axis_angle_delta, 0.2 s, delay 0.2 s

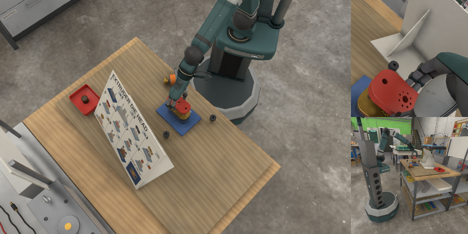R 583 -192 954, 4 8 -100, 88 -48 0, 50, tips 16 14 125, 21 78 126, 4 79 126. Base. Camera 1144 -68 2137, -38 -9 -92, -27 96 1

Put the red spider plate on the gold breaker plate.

position: 0.0 0.0 -1.0; rotation: 0.67 -0.35 0.65 0.1; gripper: 3.5; thumb: 0.3 3.7 -1.0; index: 0.0 -2.3 -0.5; middle: 0.0 -1.4 -0.3
base: 0.0 0.0 0.0
